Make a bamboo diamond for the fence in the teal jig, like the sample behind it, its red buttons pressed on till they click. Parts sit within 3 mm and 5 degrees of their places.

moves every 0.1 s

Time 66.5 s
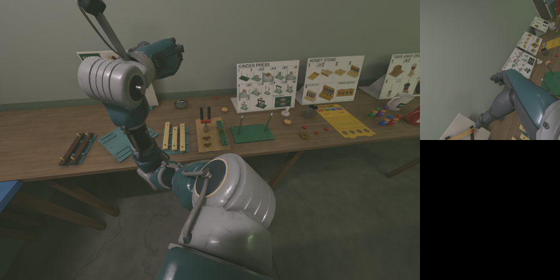C549 R461532359453515587588494548096t515488623i521606624m504606625r487607622l472604602e455610307 E426548

R501499498
Rm500498500
Ri498500500m500481499r500489501l500498501
Ri496500500m500456485r500458494l502476507
Ri495500500m502444462r502436467l506446496
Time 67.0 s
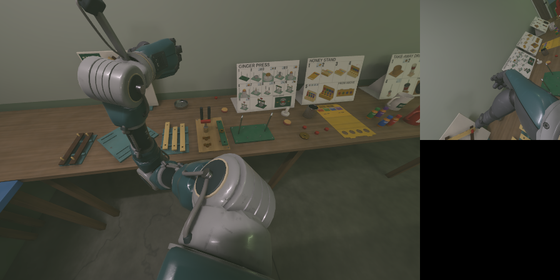C549 R461532359453515587588494548087t515488623i518605624m504574618r487579621l473591608e455609307 E426548

Rm502457456r503448447l507438468
Ri498500500m502481468r502476454l504461454
Rr501496475l502487462
Rm500499494r500500493l500501483
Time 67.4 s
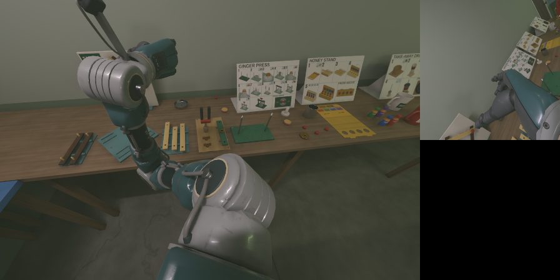C549 R461532359453515587588494548072t515488623i516605624m506544579r490540568l478539563e455609307 E426548

Rm500500495
R501498499r500500498l501500498
R501494499e501496500
R501487498e502489500
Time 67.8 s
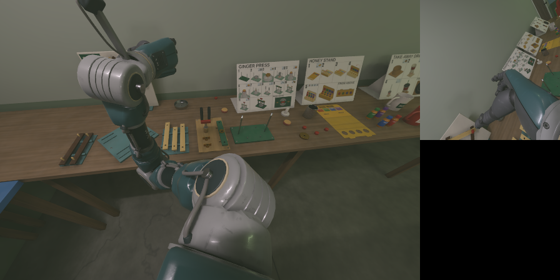C549 R461532359453515587588494548072t515488623i516605624m506544574r490540566l479539560e455609307 E426548

R501481498e502483499
R501477498e501479500
R501473498e498474502
R501472498e497474502
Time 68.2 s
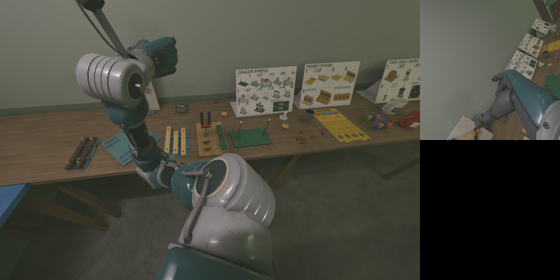C549 R461531359453515587588494548072t515488623i516605624m506544574r490540566l479539560e454610307 E426548

R501474498e498475501
R500476499e500478500
R500477499e501479500
R501479498e502481500
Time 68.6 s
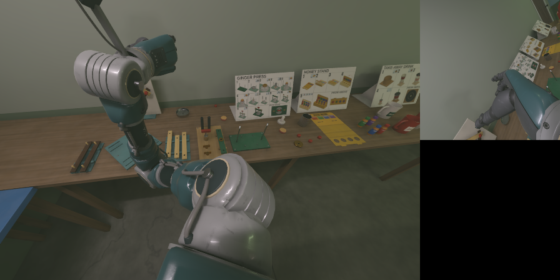C549 R461531359453515587588494548072t515488623i516605624m506544574r490540566l479539560e453609308 E426548

R501479498e502481500
R501477498e501480500
R501477498e501479500
R501478498e501480500
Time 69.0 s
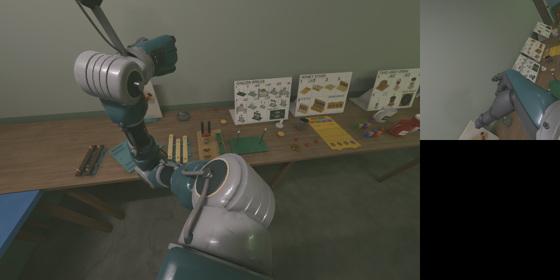C549 R461531359453515587588494548072t515488623i516605624m506544574r490540566l479539560e453609307 E426548

R501479498e502481500
R501478498e501480500
R501478498e501480500
R501478498e501480500
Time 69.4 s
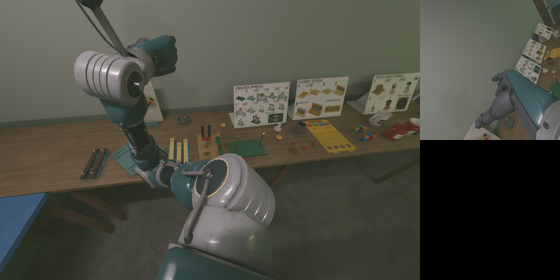C549 R461531359453515587588494548072t515488623i516605624m506544574r490540566l479539560e454609307 E426548

R501478498e502480500
R501481498e504483498
R501486498e506489497
R501493498
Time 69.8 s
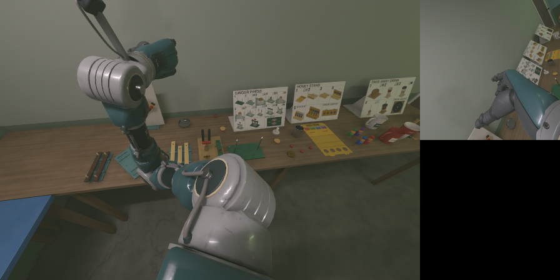C549 R461533359453515587588494548072t515488623i516605624m506544574r490540566l479539560e455610307 E426548

hold
hold
hold
hold
hold
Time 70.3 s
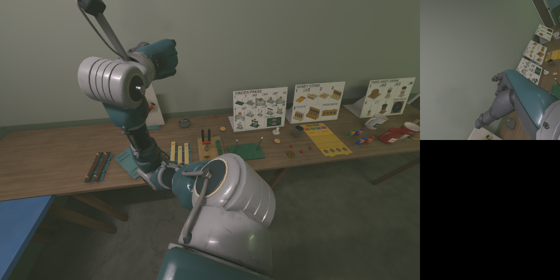C549 R461533359453515587588494548072t515488623i516605624m506544574r490540566l479539560e455610307 E426548

B502501499
B506503497
B512505494
B519508491
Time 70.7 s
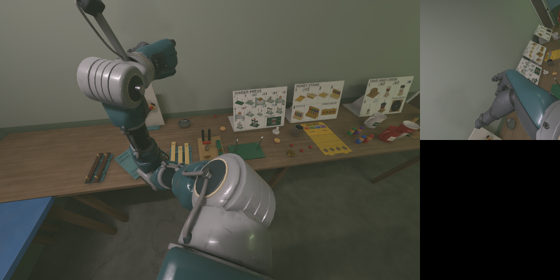C549 R461532359453515587588495548072t515488623i516605624m506544574r490540566l479539560e455610306 E426548

B525511489
B530514486
B535515484
B540517481
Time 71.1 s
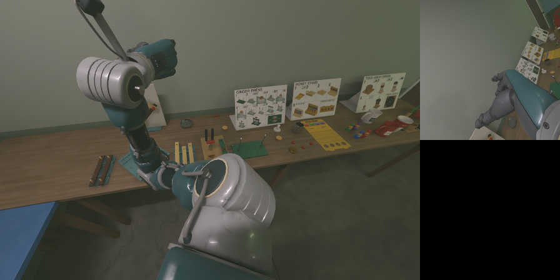C549 R461532359453515587587494548072t515488623i516605624m506544574r490540566l479539560e456610307 E426548

B545519479
B548521477
B551522476
B554523475
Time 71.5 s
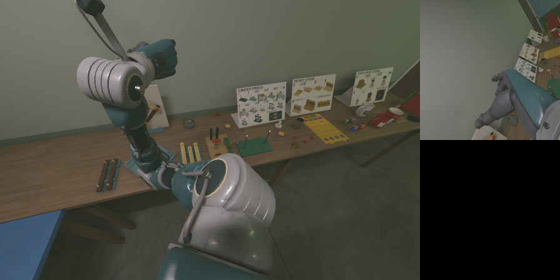C549 R461533359453515587587494548072t515488623i516605624m506544574r490540566l479539560e457610307 E426548

B556523474
B558524473
B559524473
B559525472
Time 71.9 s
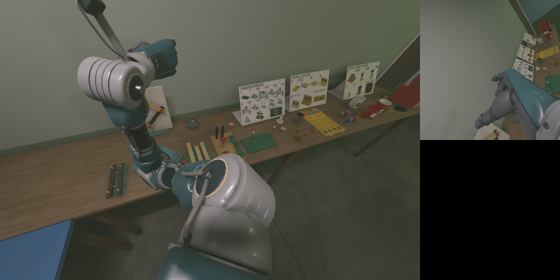C549 R461533359453515587588494548072t515488623i516605624m506544574r490540566l479539560e457610307 E426548

B558525472
B557524473
B556523474
B554522475
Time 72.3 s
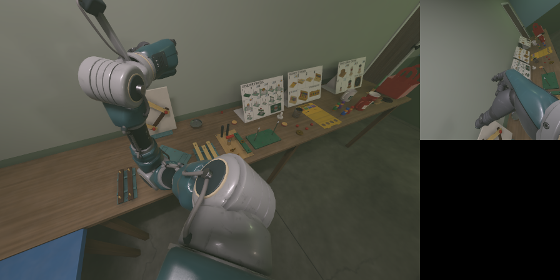C549 R461533359453515587588494548072t515488623i516605624m506544574r490540566l479539560e457610307 E426548

B551522476
B547520478
B542518480
B538516482
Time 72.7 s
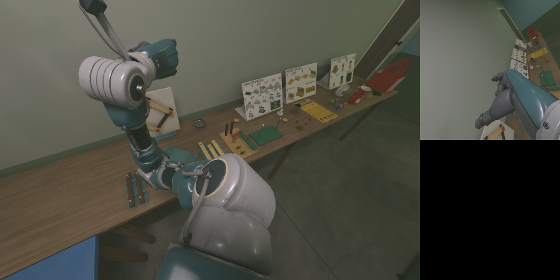C549 R461533359453515587588494548072t515488623i516605624m506544574r490540566l479539560e457610307 E426548

B533515484
B528513487
B522510490
B517507492
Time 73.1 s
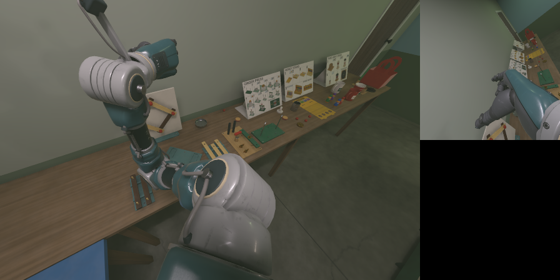C549 R461532359453515587588494548072t515488623i516605624m506544574r490540566l479539560e456609307 E426548

B511505495
hold
hold
hold
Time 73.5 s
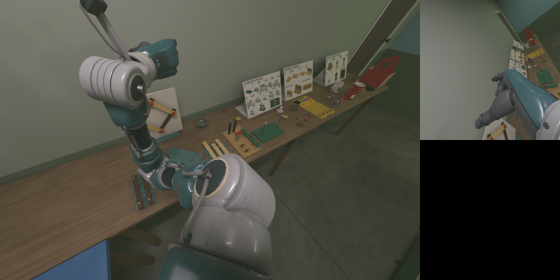C549 R462533359453515587588494548072t515488623i516605624m506544574r490540566l479539560e455609307 E426548

hold
hold
hold
hold
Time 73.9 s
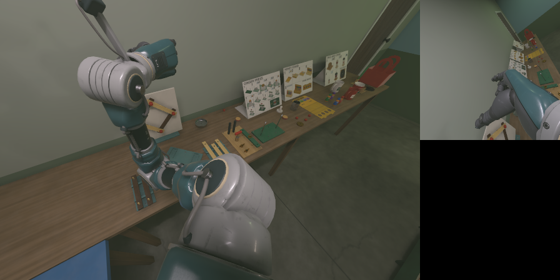C549 R461533359453515587588494548072t515488623i516605624m506544574r490540566l479539560e455610307 E426548

hold
hold
R498509496499500499500t500505501i499496501
R493521494497500498500t500510501i499490501
R489532492495500498500t500511501i500489501
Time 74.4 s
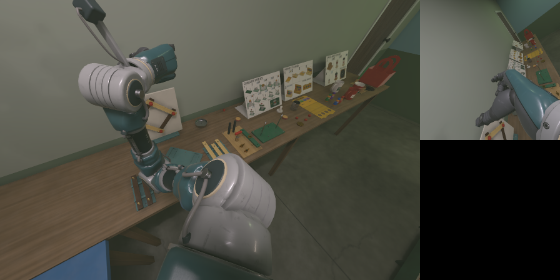C549 R460537358453517587587494548065t515493624i515601625m506544574r490540566l479539560e456613304 E426548

R487539491494500498500t500513500i500487500e518528476
R484546490492500497500t500512500i500487500e523531473
R483551490492501496500t500513500i500487500e526530469
R482553489491501496500t500514500i500487500e526528467
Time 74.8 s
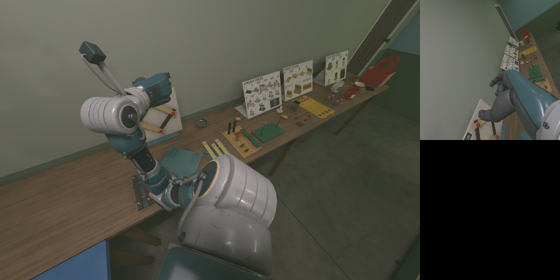C549 R453556355455528585588495548041t515508624i515584625m506544574r490540566l479539560e465625292 E426548

R483553489491500496500t500513500i500488500e526524468
R483552489491500496500t500510500i500495500e525520470
R482553489492500496500t500502500i500495500e524517471
R482553489491500496500t500501500e521514472
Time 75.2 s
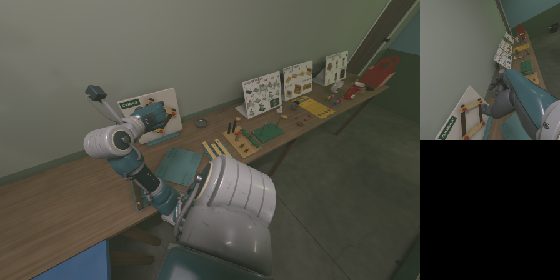C549 R446578351457540581588496548024t515520624i515574625m506544574r490540566l479539560e476634280 E426548

R482553490491500496500t500499500i500498500e523511484
R483552490491500496500t500506499i500493499m500500499r500501499l500500499e524509494
R483552490492500496500t500501500i500499500m501500500r500501500e520507492
R483553490491500496500t500506499i500494499m500500499r500501499e516505494
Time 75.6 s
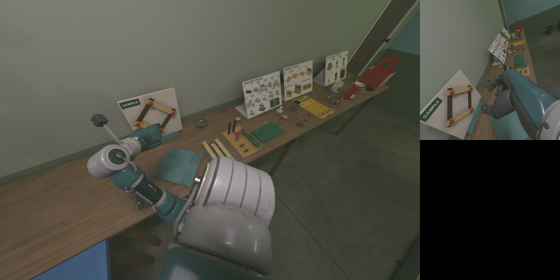C549 R439601347460552576588497548019t515523624i515569625m506543574r490540566l479539559e485638274 E426548

R482553489491500496500t500499501i500503501m500500501r500500501l500500501e514504499
R483552490491500496500t500499500e510503496
R483552490491500496500e506502495
R482552489491500497500t500499500e504501497
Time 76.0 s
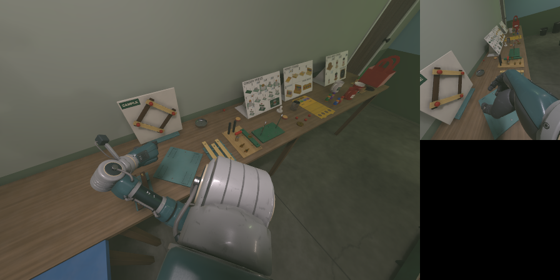C549 R431623343464563569588498548021t515522624i515572626m506543574r490540566l479539560e490640272 E426548

R482552490491500497500e502500501
R483553491491500496500e498500499
R483553491491500496500e497499506
R483552490491500496500e494498505
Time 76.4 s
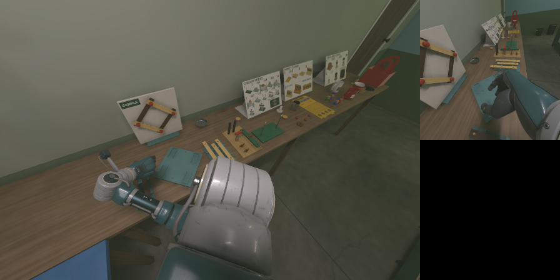C549 R424646339468573560588499548021t515522624i515572626m506543574r490540567l479539560e490639273 E426548

R483551490491500496500e490497500
R483550490491500497500e487497497
R484547491492500497500e488497507
R488539493494500498500e490496509
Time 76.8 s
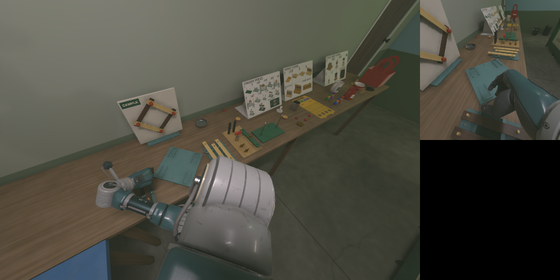C549 R417667335473581552588500547021t515522624i515572626m506543574r490540567l479539560e485638274 E426548

R491531494496500499500e491497505
R494521494
R496514495
hold
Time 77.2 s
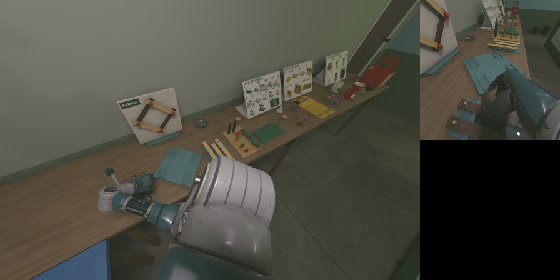C549 R414678333474583549588500547021t515522624i515572626m506543574r490540567l479539560e482637274 E426548

R500501499
hold
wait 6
R501499498
hold
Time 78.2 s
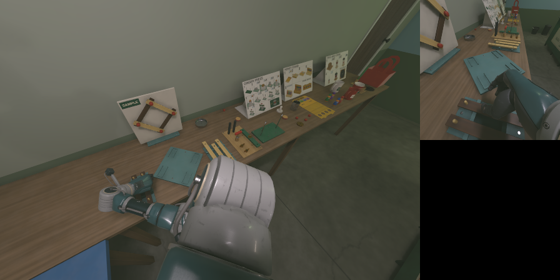C549 R413678333474583549588501547021t515522624i515572626m506543574r490540567l479539560e482637274 E426548

hold
hold
R499505491500499499500
R498513484500498499500e501500499
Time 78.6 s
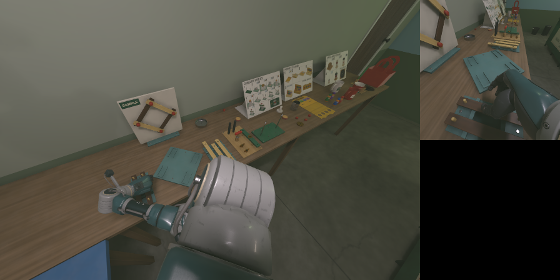C549 R413680331474584548588500548021t515522624i515572626m506543574r490540567l479539560e482637274 E426548

R498521483500498500500e502500504
R499525489500498500500
R500523494
R500517496500499500500
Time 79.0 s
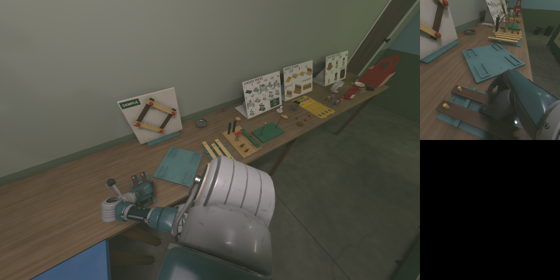C549 R412689327473584548587500550021t515522624i515572626m506543574r490540567l479539560e482637274 E426548

R500508498
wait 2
R501499499
Rt500503500i500496500
Rt500505500i500494500
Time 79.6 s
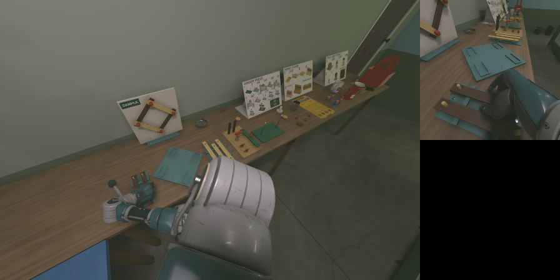C549 R412691327473584548587500550019t515523624i515571626m506543574r490540567l479539560e482637274 E426548

Rt500505500i500493500
Rt500504500i500493499
Rt500504500i500493500
Rt500499500i500498500
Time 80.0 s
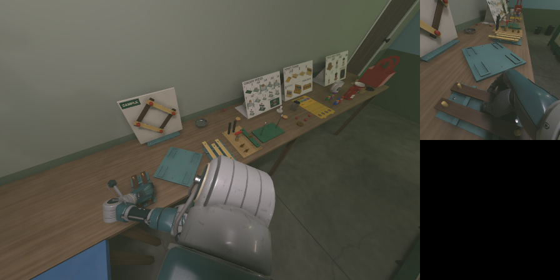C549 R412691327473584548587500550013t515526625i515565626m506543574r490540567l479539560e482637274 E426548

Rt500506498i500493498m500500499r500500499l500500499
Rt501512497i502488496m500500497r500500497l501500497
Rt501517495i502485494
Ri502486495m500500497r500500497
Rt501517495i502485495m500500497r500500497l501500497
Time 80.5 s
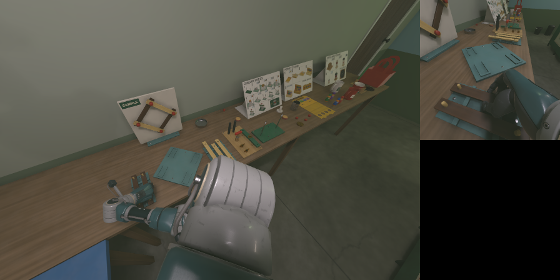C549 R412691327473584548587500550011t515527624i515563625m506544572r490540564l479539557e482637274 E426548

Rt502516496m500500497r500500497
Rm500500497r500500497
Rm500500497r500500497l500500498
hold
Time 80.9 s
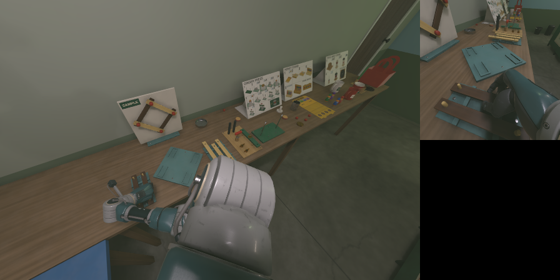C549 R412691327473584548587500550011t515528624i515563625m506544567r490540560l479539554e482637274 E426548

Rm500500497r500501497l500500498
R501497499
R501488499t501516496m500500497l500501498
R500477499
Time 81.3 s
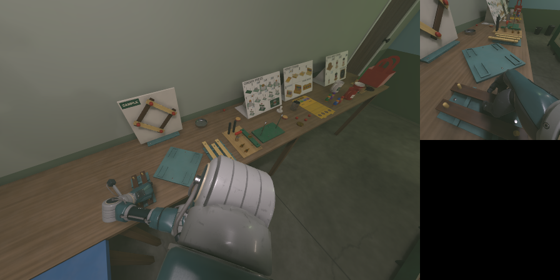C549 R412688327473584548586500550011t515528624i515563625m507544564r490541557l479540552e483637274 E426548

R500464499500503500500m500501498r499501499
R501455499500506500500
R507448500501509500500l500501500e494497504
R515448502501511500500r500501499
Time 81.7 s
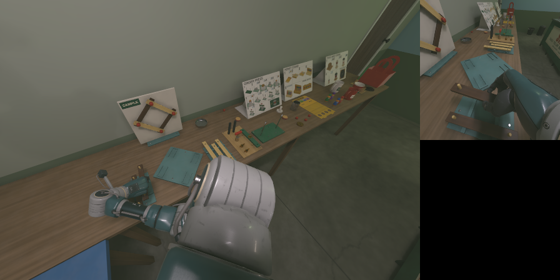C549 R414669327477583550591500542012t515528624i515563625m507545563r490542557l478541551e482637274 E426548

R530457506500512500500e504502499
R543470509500513500500e511505485
R553485511500513500500e518507480
R557495511501513499500e522506482
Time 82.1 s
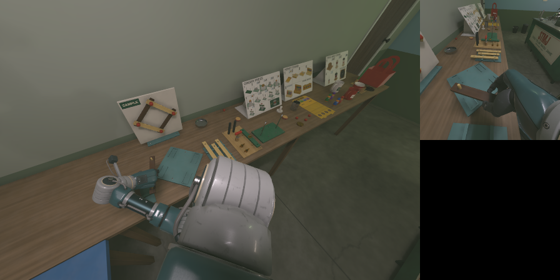C549 R432658332485584553597501526011t515528624i515563625m507545563r490542556l478541551e486639270 E426548

R558500512501513499500e524506487
R557500513501514499500e523504490
R556500516500514500500e521504495
R554500521500513500500e519503502
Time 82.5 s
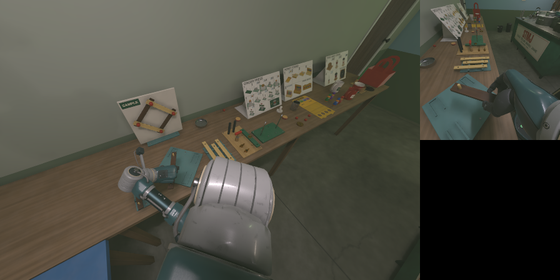C549 R456658339496584554600500507011t515528624i515563625m507545563r490542556l478541551e496641266 E426548

R547500530500513499500e512502513
R537502539501513499500e503500523
R524515541501513500500e493498526
R515530537500513500500e488497524
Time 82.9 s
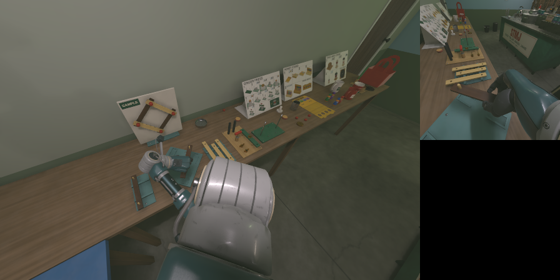C549 R469663354506583555599500489011t515528624i515563625m507545563r490542556l478541551e498641273 E426548

R507542523500512500500e485497516
R503546510500511500500e485497509
R501542501500508500500e489497505
R500533499500504500500
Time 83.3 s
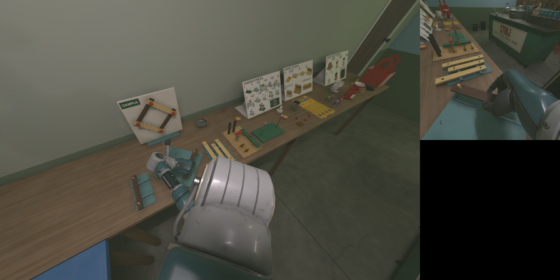C549 R471681359515584553597499475011t515528624i515563625m507545563r490542556l478541551e492640277 E426548

R500523498
R500515498500500501500
R500508498
hold
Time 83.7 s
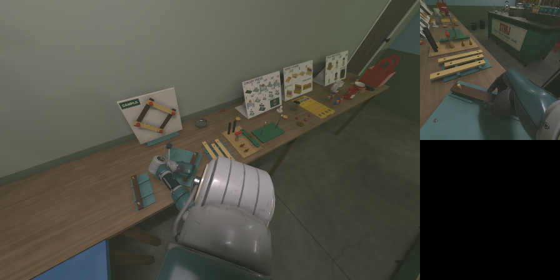C549 R471687359514584553597500474011t515528624i515563625m507545563r490542556l478541551e491639278 E426548

hold
hold
R501499499r500501499l501499502
hold
hold
Rl501499501
hold
Rl501499501
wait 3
R500502499500501500500
